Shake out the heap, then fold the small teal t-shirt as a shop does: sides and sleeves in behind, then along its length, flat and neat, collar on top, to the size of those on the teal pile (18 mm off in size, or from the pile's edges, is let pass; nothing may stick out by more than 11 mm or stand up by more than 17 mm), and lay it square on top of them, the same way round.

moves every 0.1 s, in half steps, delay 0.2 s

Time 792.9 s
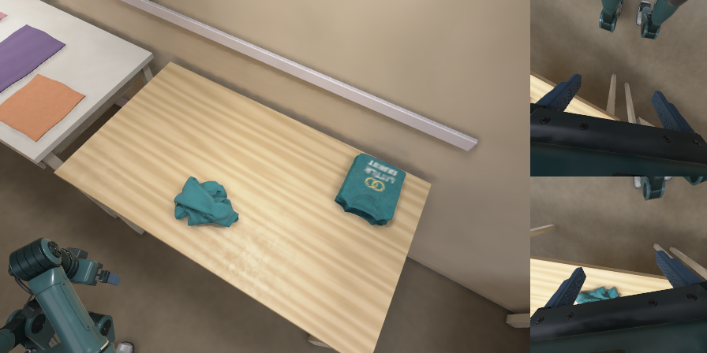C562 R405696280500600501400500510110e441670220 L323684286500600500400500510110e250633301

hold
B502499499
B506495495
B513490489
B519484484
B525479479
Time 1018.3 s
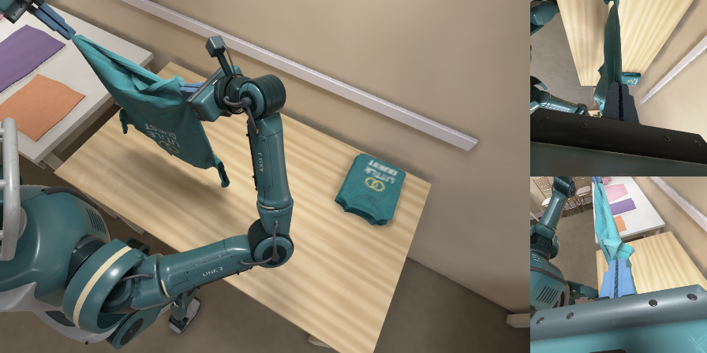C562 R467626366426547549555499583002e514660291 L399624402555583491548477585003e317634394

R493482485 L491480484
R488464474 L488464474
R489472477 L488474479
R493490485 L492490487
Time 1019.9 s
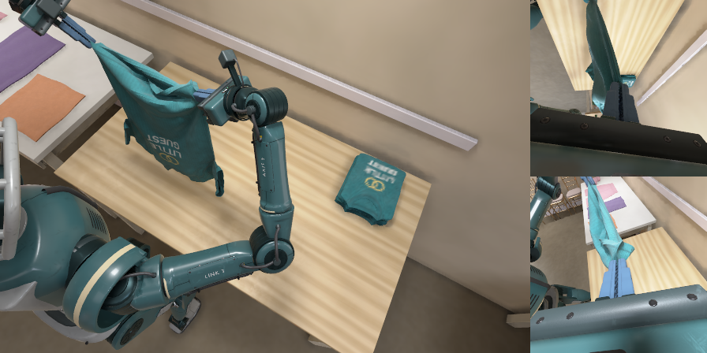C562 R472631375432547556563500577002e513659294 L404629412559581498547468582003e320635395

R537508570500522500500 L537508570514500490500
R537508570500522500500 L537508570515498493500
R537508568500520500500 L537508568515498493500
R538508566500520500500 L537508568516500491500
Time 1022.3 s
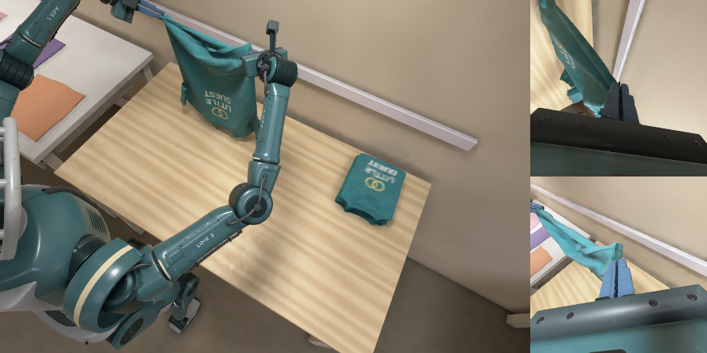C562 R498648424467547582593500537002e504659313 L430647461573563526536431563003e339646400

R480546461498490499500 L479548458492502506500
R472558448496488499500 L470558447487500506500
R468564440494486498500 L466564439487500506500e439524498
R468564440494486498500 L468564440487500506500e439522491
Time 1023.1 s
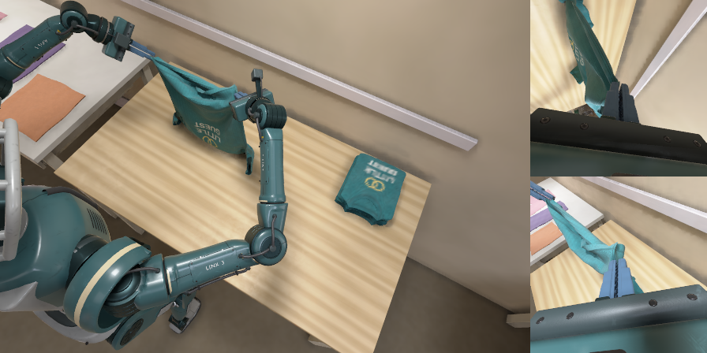C562 R487671404457550575586499551002e513674292 L419670440568572516541445572003e317656398

R470564441497484497500 L468564440487500508500
R468564440496484499500 L468566440487500508500
R468564442494486498500 L468564440487502508500
R468566442495486496500 L468564440487502506500
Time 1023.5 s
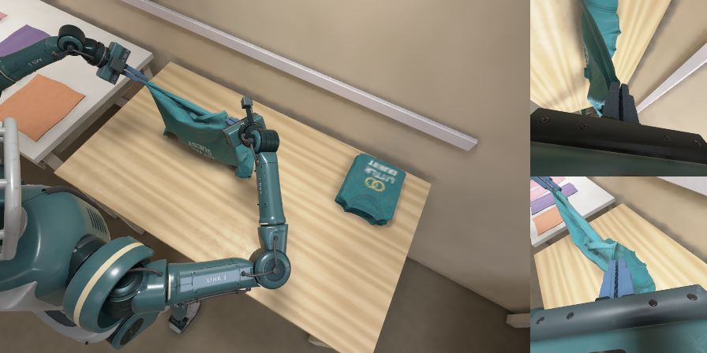C562 R480685390450553568580499560002e514679281 L412684427564576508544455578003e308661395

R468566440497486497500 L466564439485500505500
R468564440497486497500 L468564442485500507500
R471562443495486496500 L471562445487500508500
R473560450495488496500 L472558448489500507500
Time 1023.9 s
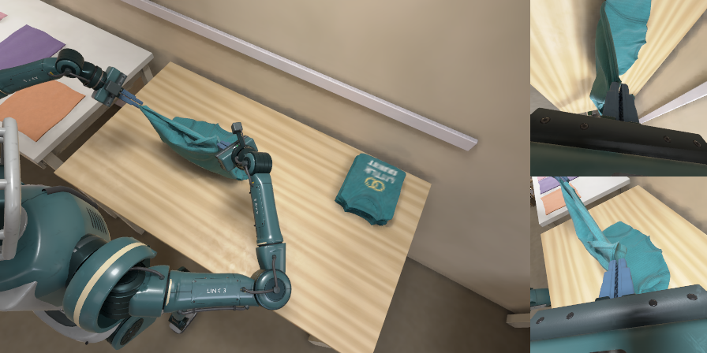C562 R473699378445556562574499567002e514682270 L405698414561580501546464581003e300665391

R473558450493488495500 L471558450487500506500
R473556450496488494500 L473556450487502506500
R473558450496490494500 L473556450487502508500
R473560450495490496500 L475556451487500506500
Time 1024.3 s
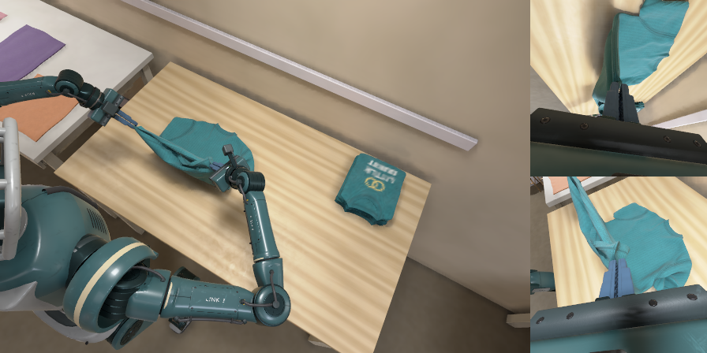C562 R467712367442560554568500573002e513683262 L399710403557582493547474584003e295668388

R475556451495488496500 L473556450489500507500
R475556451494488494500 L473556450489500507500
R473558450494488494500 L473556450487500506500
R473558450496488494500 L473556450487500506500
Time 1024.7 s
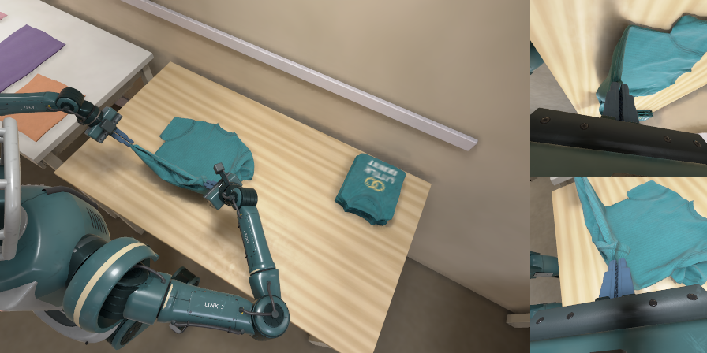C562 R462724356440564548562500578002e512683257 L393723392553584486549484586003e291671384

R473558450496490494500 L473556450489500507500
R473556450496490494500 L473556450488500509500
R473556450496488494500 L473556450487500508500
R476556453496488494500 L474554453487500506500e494506494
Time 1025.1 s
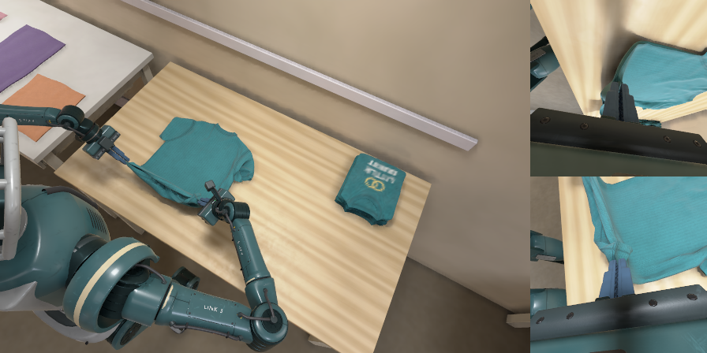C562 R456736345439568541556500583002e511684253 L388735381549585479549494587003e288673382

R479550458498490495500 L478548460490500505500
R482540466498494495500 L483538469492500506500
R485536469498494495500 L485534471492502506500
R487534472497494497500 L485534471492502504500
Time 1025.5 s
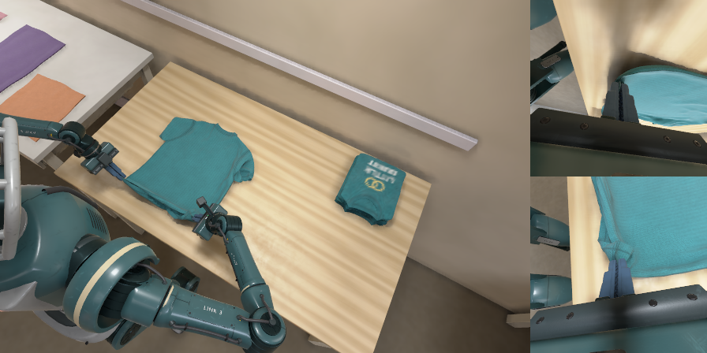C562 R451747336439571535549499587002e510685250 L383746372545585472549503587003e287675381

R485536471497494497500e499504502 L485534471492500504500
R486532474498494495500 L486532474492500506500
R491520484 L491520482
R496508492498498499500 L496506494497500501500
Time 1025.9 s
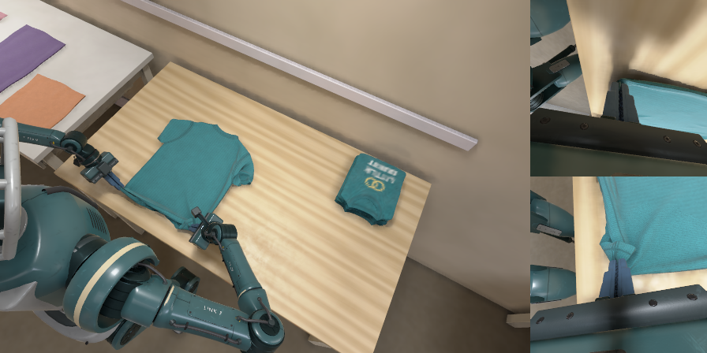C562 R447755330440574531546500589002e510686250 L379753366542584466549510586003e288678380

hold
hold
hold
R501502498496486492500 L500502500505500498500
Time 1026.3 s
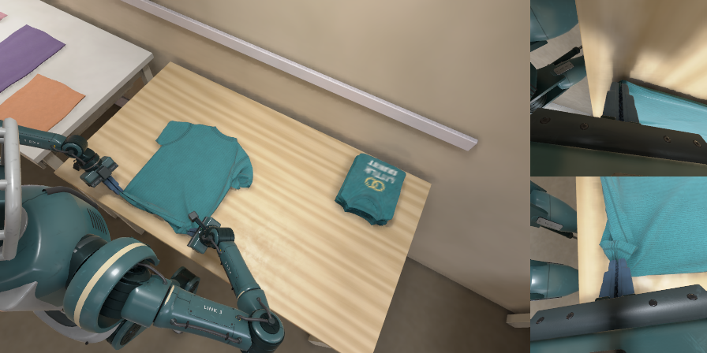C562 R447756328440574530544500590002e510686250 L379755364541584465549512586003e287678380

R499502496494472487500 L500502500511500493500
R499502497493466485500 L498502499513500494500
R499502497493466483500 L500502500513500494500
R499502496496464482500 L500502500513500494500
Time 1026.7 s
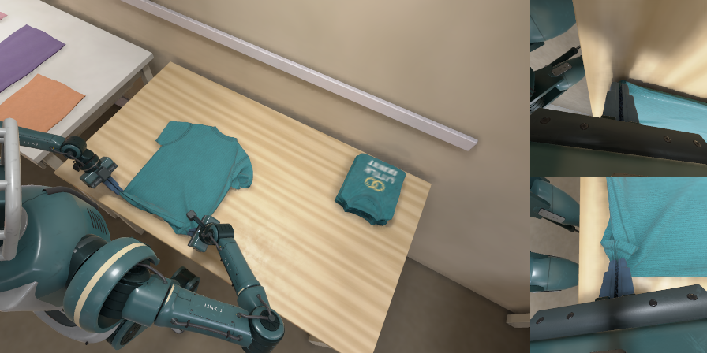C562 R447757328441578520532500595002e510689254 L379755364543585469550506587003e286678379

R499502496498464482500 L499502497512500491500
R499502497498466482500 L499502497511500493500
R501500498498466482500 L499502497513500494500
R501500498500466483500 L498502499513500494500
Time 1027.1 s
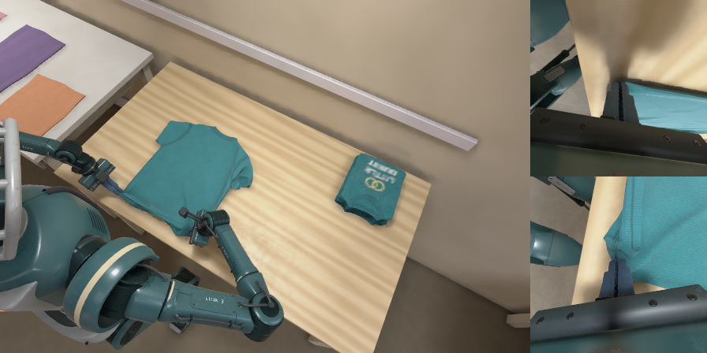C562 R446757327448585506510499600002e510691260 L378755364547585476550497587003e284677377

R501502498502466484500 L498502499513500494500
R501502498502466484500 L500502500513500494500
R500500500502466482500 L498502499511498493500
R500500500504466482500 L498500499512498491500
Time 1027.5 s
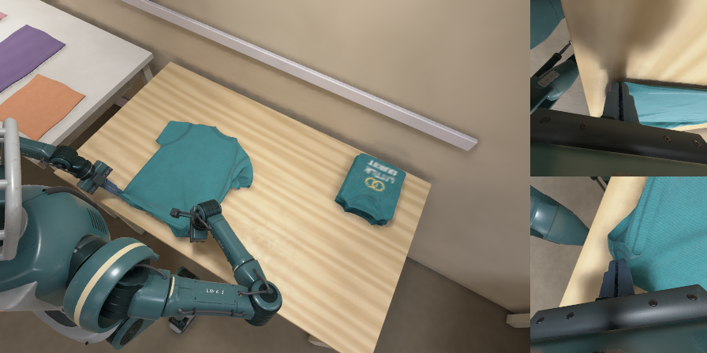C562 R446757326459591494485500599002e509694268 L378756364551584484549487586003e282677375

R502500501506466483500 L498500499513500494500
R502500501505466485500 L500502500513500494500
R501500503507466486500 L500502500513500494500
R501500503509466486500 L499500497513500494500
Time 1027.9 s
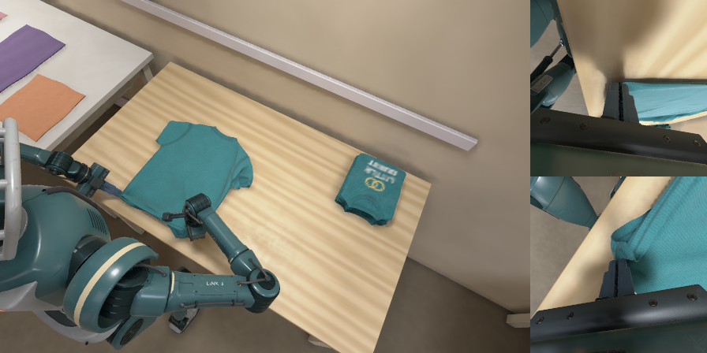C562 R447758326476596489458500591002e508696277 L378756364556583493548475584003e280677373

R501500503510466484500 L499500497513500492500
R501500503509466486500 L498502499512500491500
R501500503510468489500 L498502499511500493500
R501500503507480492500 L500500500
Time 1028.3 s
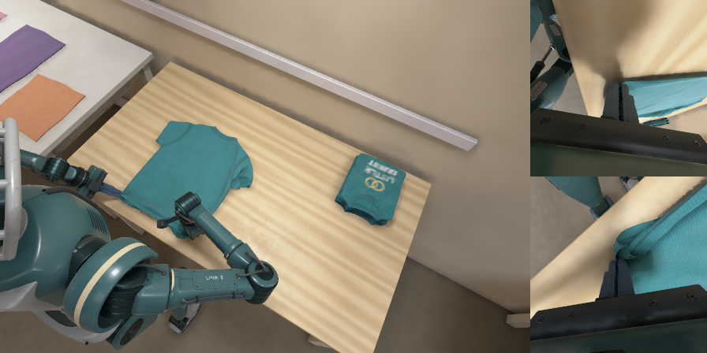C562 R447758327489599491436500577002e507697281 L378756363560580500546465581003e278677370

L502498501503500499500
hold
L500500500
R500500500500500500512 L498500499500500500511
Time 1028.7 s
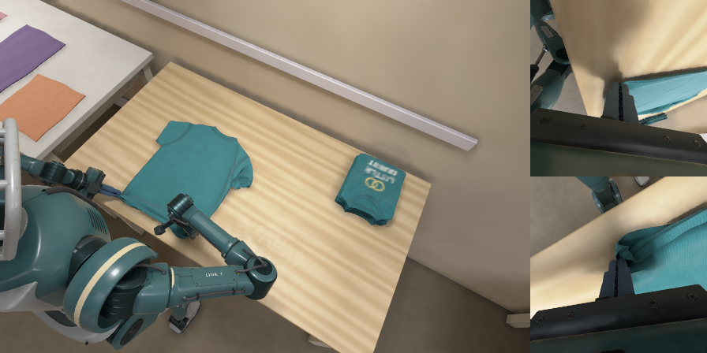C562 R447758327494600494427500569002e507697282 L378756364562579503546461580003e278678370

L499500497
R500498500500500500517 L499498497500500500516
R498496499 L499496497
R499494497500500500503 L499494497500500500503e493500491
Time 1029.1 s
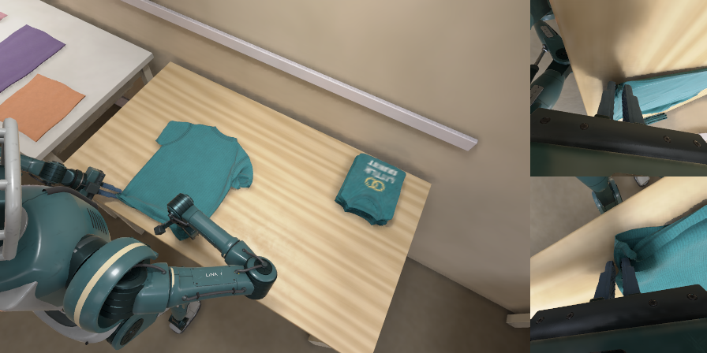C562 R447758327494600494427500569014e507697282 L377756363562579503546461580014e278677370

R498494495 L498494495497500501500e494500492
R496494492500500500504 L494494494494500504504e498498495
R496488492499502502500 L492488497494502506500
R500478494499504504500 L489480500494504506500
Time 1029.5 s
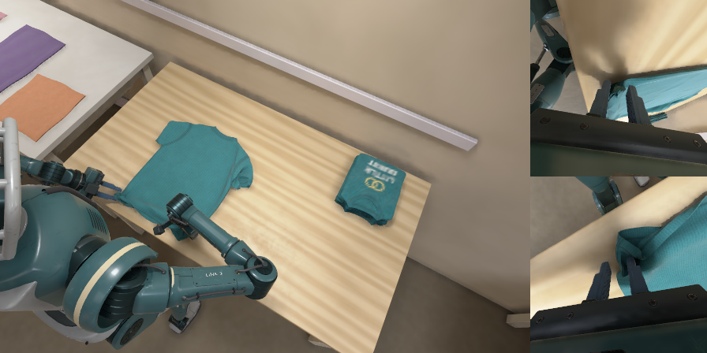C562 R447756326494600494427500569029e507696282 L377755362561579502546462580030e277677368

R503472497497504503500 L490474505495504507500
R503470497497506501500 L489474507495504507500
R503470497497506501500 L489474507494506506500
R501472496497506503500 L489474507494506506500
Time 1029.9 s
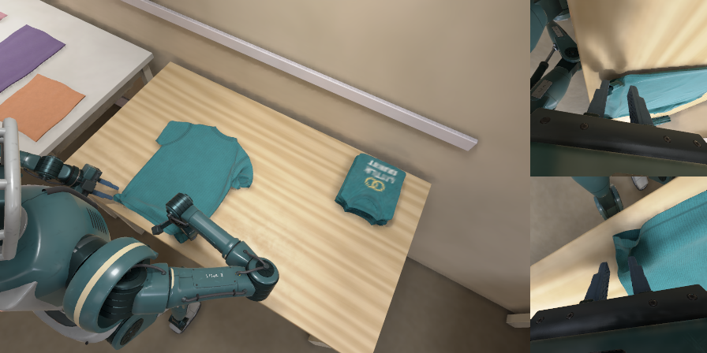C562 R447752325492599493429500571030e508694281 L375751363557582498549468581030e276673368

R503472497497506503500 L489474507495506507500
R503472497499506504540 L489474507495506507540
R504472506499510504540 L497476509501514504540
R507474515497516503540 L510476514510524501540
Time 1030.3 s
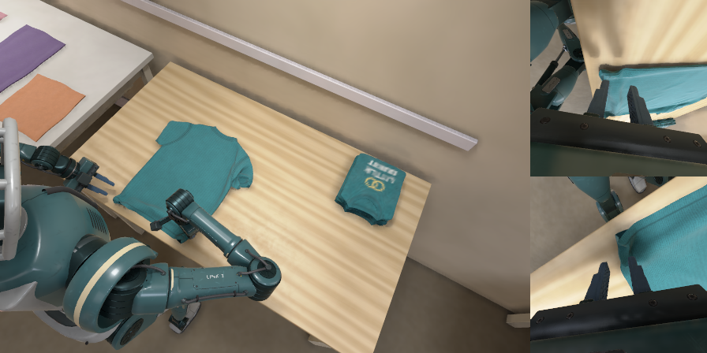C562 R447745324490599491433500574030e510691280 L372745364553585492554474580031e274668367

R509476522497518503540 L517476519516532497540
R510476525497520503540 L517476519518534496540
R510474525497520503540 L516476521518532496540
R508474524498520506539 L518476521518532498539
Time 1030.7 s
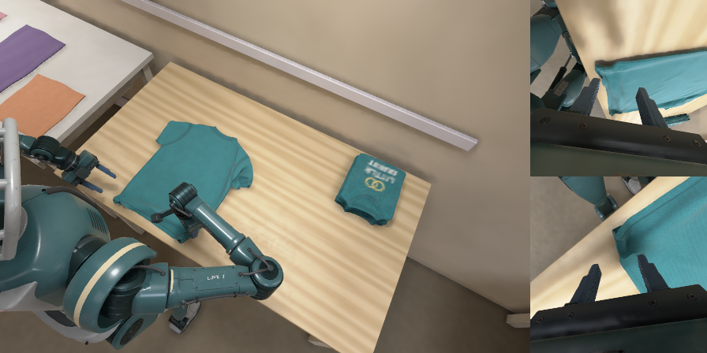C562 R449740328487599491441500581066e510689282 L374740367551585489568468566067e276669369

R508474524498520506500 L519474519518532498500
R510476525498520506500 L519474519517534495500
R508476524499518504500 L517476519517534495500
R508476524499518504500 L517476519517532495500
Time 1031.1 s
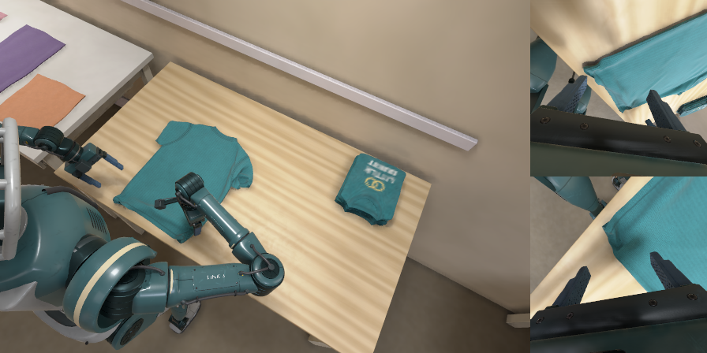C562 R451734333482598491454500589102e511688283 L378734371550586488581459543103e278670372

R510474525499520504500 L517474519518532496500
R510474525498520506500 L517476519517532495500
R508474524498520506500 L519476519517534495500
R508476524499520504500 L519476519517534495500
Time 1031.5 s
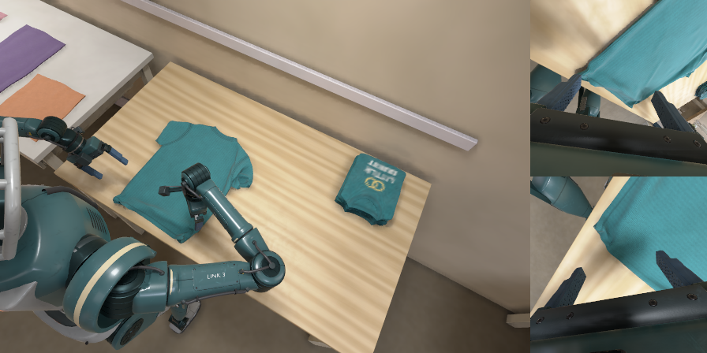C562 R453729338478597493468500595110e511686285 L382729376549586486587453516110e281671375

R510476525501520504500 L518474521517532495500
R510476525501518504500 L517476519517532495500
R510474525501520504500 L517476519517532495500e517494519
R510474527500520506500 L519476519517534495500e519498519
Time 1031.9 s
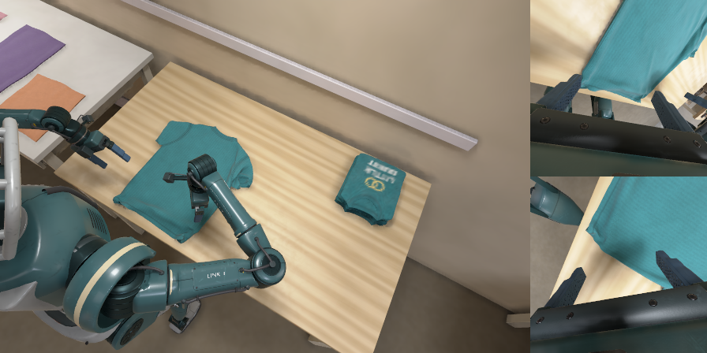C562 R455724344473596495482500598110e512684286 L385723380549586485586450489110e285673379

R510476525500520506500 L516474521517534495500e519500517
R510476525501518504500 L517476519517532495500
R508476524499518504500 L517476519517532493500
R510474527501520504500 L519474519515532493500
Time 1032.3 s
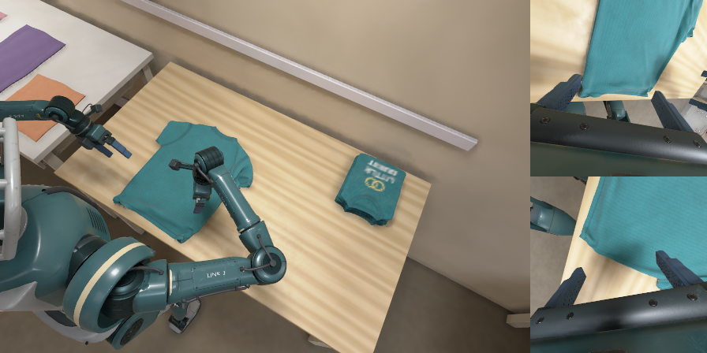C562 R457718349469595499497499600110e512683287 L389718384547586483578450462110e289672383

R510474527501520504500 L519474519515534493500
R510474525501520504500 L517476519517534495500
R510474525501520504500 L517476519517532495500
R510476527502520505500 L519474519515532493500
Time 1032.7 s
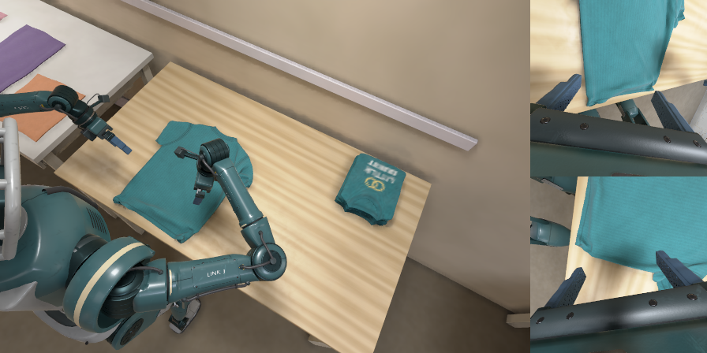C562 R459713355466594504511500599110e512681289 L393713388547586482563453438110e294672386

R510476527502518505500 L518474521515532493500
R510474525502518505500 L516476521515532495500
R512474526501520504500 L517476519517534493500
R512476527501520504500 L517476519517534493500
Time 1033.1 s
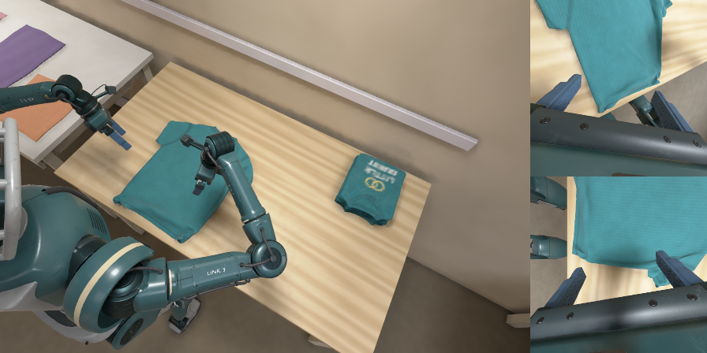C562 R462707361464593510525500597110e512679291 L397707392546586480544459420110e299672390

R510476527502520505500 L517476519515532493500
R510474527502520505500 L519474519515532493500
R512474526502520505500 L517474519515534493500
R512474526503520503500 L517474519515534493500
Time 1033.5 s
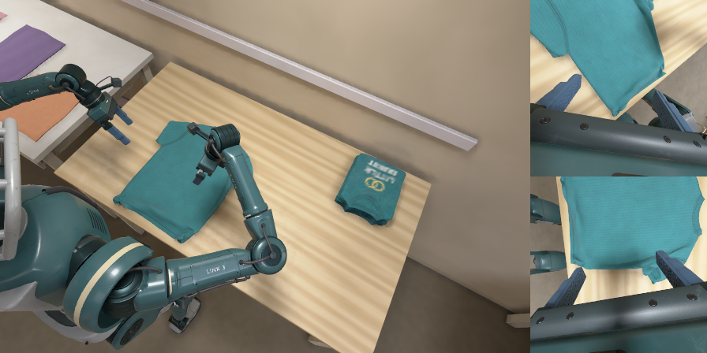C562 R464702366462591516539500592110e511678293 L400702396546587479520467408110e304672393

R512476527503520503500 L519476519515532493500
R510476527503520503500 L519476519515532493500
R512476527502520505500 L517476519515532493500
R512474526503518503500 L517474519515532493500
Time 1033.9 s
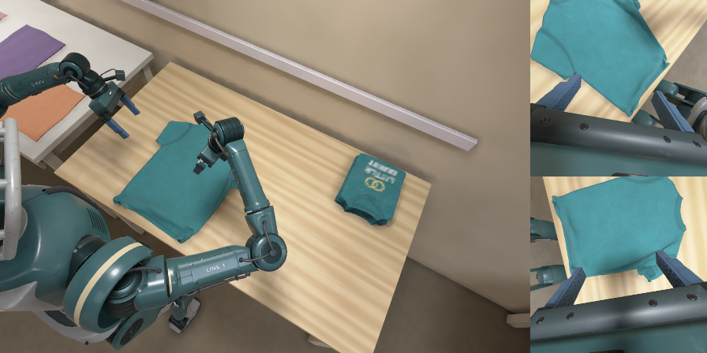C562 R467697372462590523553500585110e511676295 L404697401545587478495478403110e310671396

R509482518503514503500 L512482515510524495500
hold
hold
R500500500
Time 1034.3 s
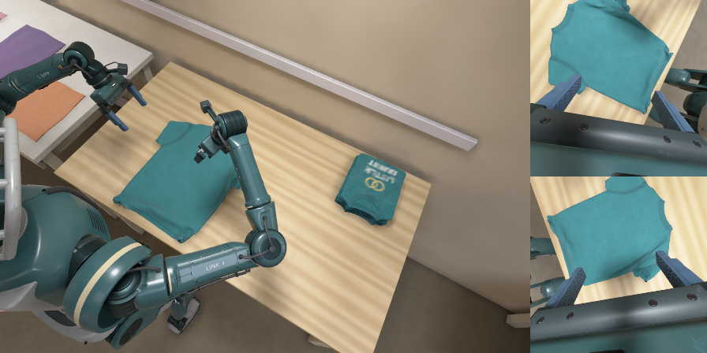C562 R469692377463588529562500578110e511675296 L407692404544587476474487404110e315670397

L500500500
B493499499
B480498498
B468496497
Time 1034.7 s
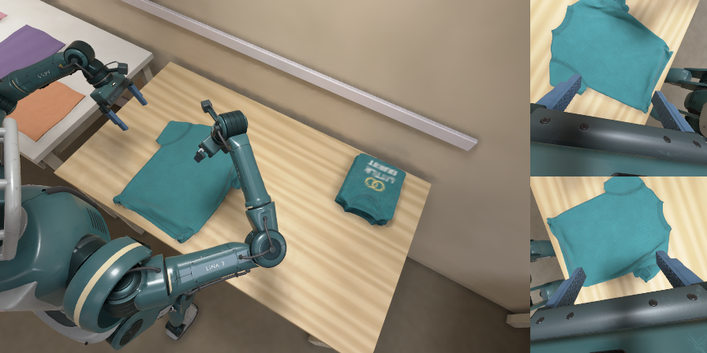C562 R469692377463588529562500578110e511675295 L407692404544587476475487404110e315670396

B465495497
B472496498
hold
hold
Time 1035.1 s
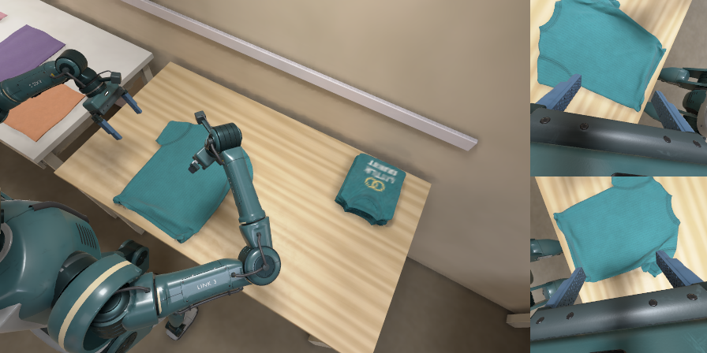C562 R465692363463588530563500578110e506675282 L403692391544587476474487404110e311670385

hold
hold
hold
hold
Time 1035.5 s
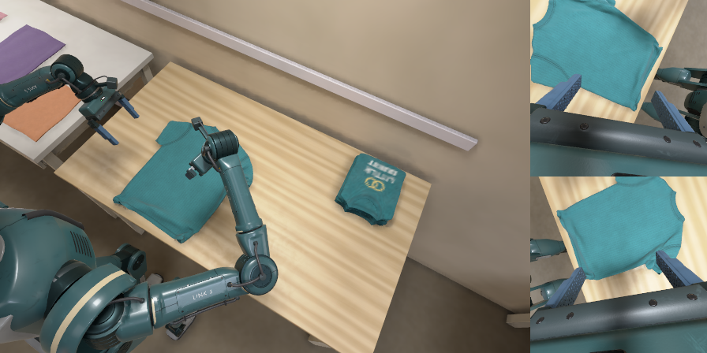C562 R464693363463588530563500578110e506675282 L403692391544587476474487404110e311670384

hold
R500502500 L500502500
R500512500e500512500 L500510500e500512500
R500528500e500528500 L500528500e500528500
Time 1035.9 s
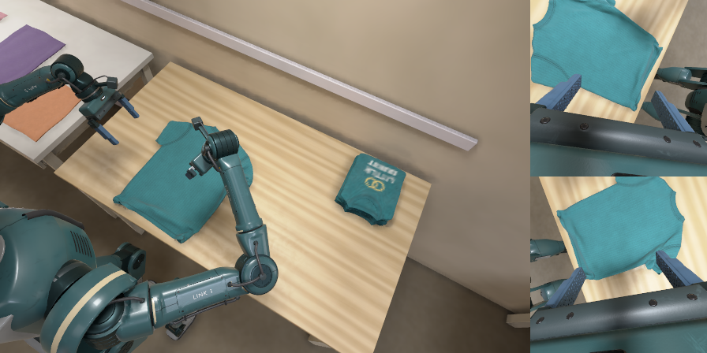C562 R464692363463588530563500578110e506675282 L403692390544587476474487404110e311670384

R500544500e500542500 L500544500e500542500
R500550500e501546498 L500550500e498546499
R500550500e501548498 L500550500e498548499
R500544500e500546500 L500544500e500546500
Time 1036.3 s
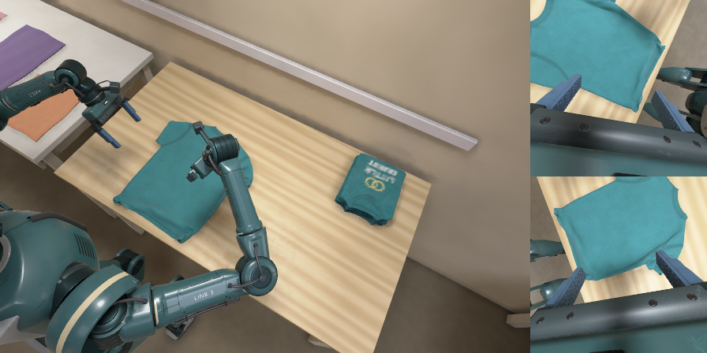C562 R464699362463588530563500578110e506683281 L403699390544587476474487404110e310678384

R500530500e499536504 L500530500e502536501
hold
hold
L500500500
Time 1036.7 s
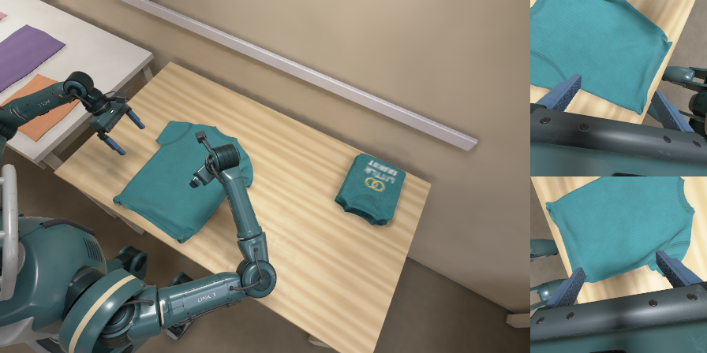C562 R464707362463588530563500578110e506690282 L403707390544587476474487404110e311685384

hold
hold
R508508503496514501460 L507506487499492504460
R516514503492530499460 L513512475495486507460
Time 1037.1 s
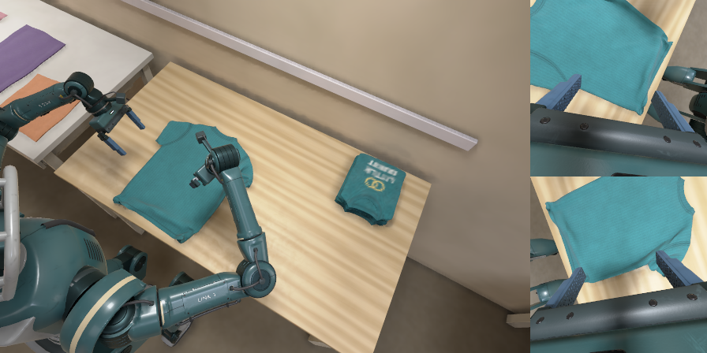C562 R464707362463588530563500578110e506690282 L403707390544587476474487404110e311685384

R520516503490536499460 L520516469494484511460
R518514504490536499460 L520516469494482511460
R518514504489536500460 L517514470495482509463
R518514504491536501468 L515514469493482508500
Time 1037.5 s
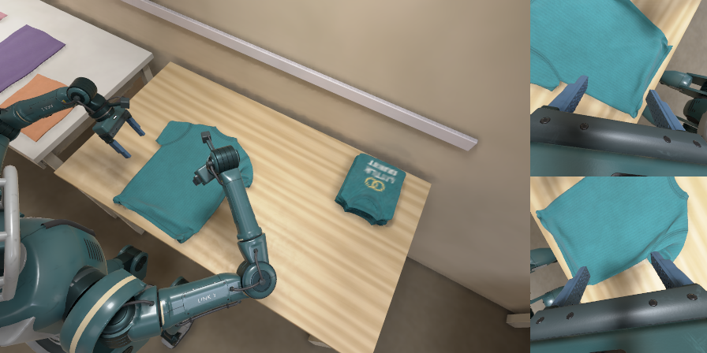C562 R467710363470590531577504563086e506690281 L406710385541588478484483403082e314685385

R518514502492536499500 L517514470495482509500
R516516502489536500500 L520514469495482509500
R518516502489538500500 L518514468495482509500
R518514504491536501500 L517516470495482509500
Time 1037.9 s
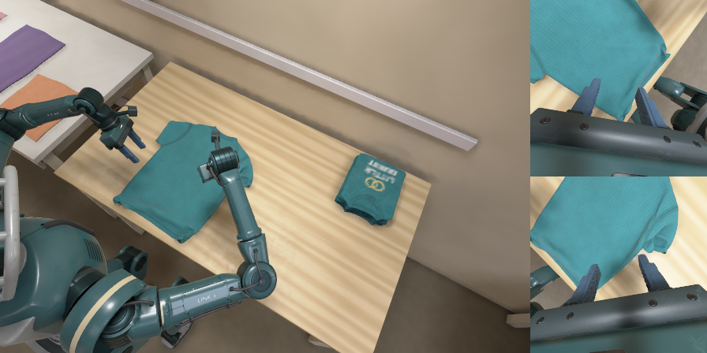C562 R471713364478592532591508540051e506690281 L409713379538590479499478402050e318686386

R518514504491536501500 L517516470495482509500
R518514502491536501500 L517514470495484507500
R516514502491536501500 L517514470497484508500
R516514502491536501500 L518514468497482509500
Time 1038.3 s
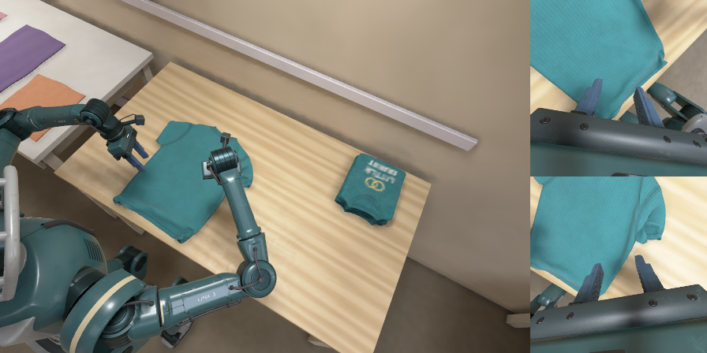C562 R475716365485594530598511513050e506690282 L413716372535592481514475404050e322686387

R518514502491538501500 L518514468495480509500
R518514502493538502500 L517514470495482507500
R516514502493536502500 L517514470497482508500
R516516502491536501500 L517514470497482508500
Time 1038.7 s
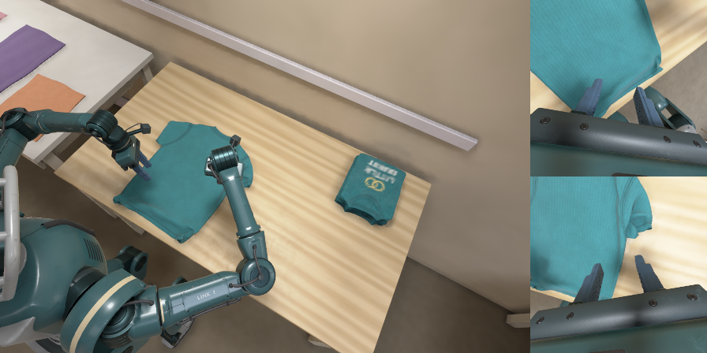C562 R479719365492596527598513485050e506690283 L417719365532593483528473408050e329687387

R516516502491536501500 L518514468497482508500
R516514502493536502500 L517514470497482508500
R517514500493538502500 L517514470497482508500
R516514502493538502500 L517516470497482508500
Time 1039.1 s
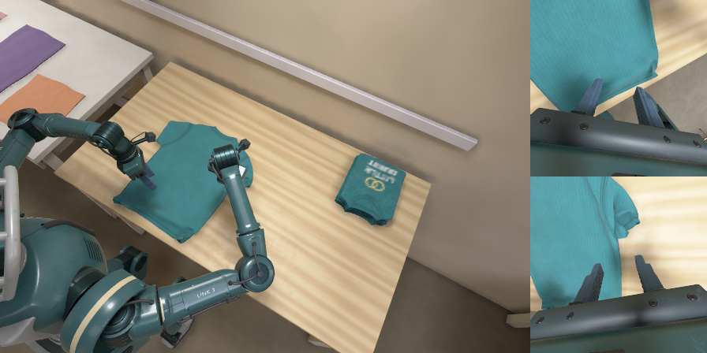C562 R482722365497597523590512459050e505691285 L421722359529595485542473413050e336687387

R516514502492536504500 L517514470497480508500
R515514501492536504500 L517514470497480508500
R515514501493538502500 L517514470497482508500
R515516501493538502496 L520516467497482508500
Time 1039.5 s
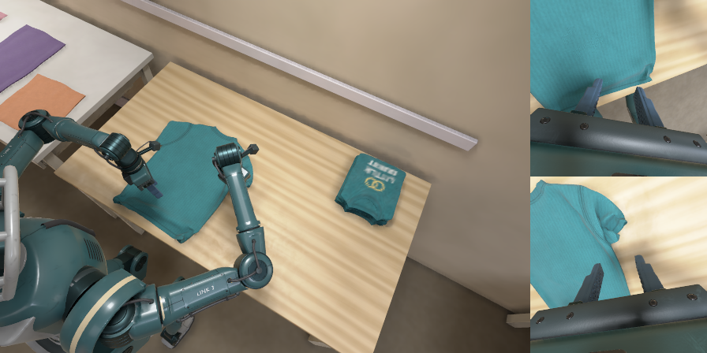C562 R486725366500598518577512438050e504691286 L424725353526596487554474420050e341688387

R514526507493536502500 L526526463499482508500
R512534515492536504500 L532534458500484511500
R510540520494536504500 L535538455500484511500
R510540520495536502500 L536540453500484511500
